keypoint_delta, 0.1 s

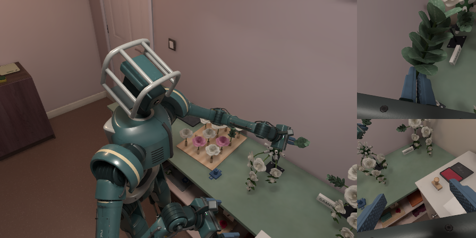R 170 734 418, 81 51 28, 33 0 -94, 110. L 573 773 827, 90 43 11, -27 71 -65, 4. Base. Camera 1147, 1 61 79, 100 -2 0

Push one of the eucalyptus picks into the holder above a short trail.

R500500500 L504503470476531529478537520
